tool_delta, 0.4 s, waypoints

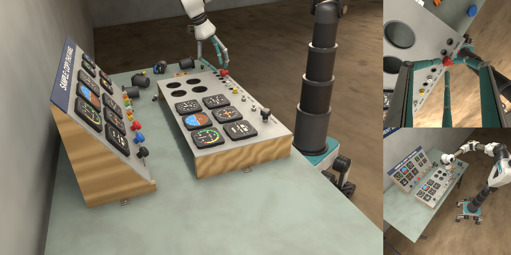R 83 457 1206, 35 93 10, 89 -36 27, 36, tips 0 -24 200, 21 12 200, -21 13 200. Base. Camera 1392, -4 53 85, 100 8 0

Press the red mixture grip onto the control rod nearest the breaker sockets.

R501501534500501498486t500507500i496497500m505497500 B500500500
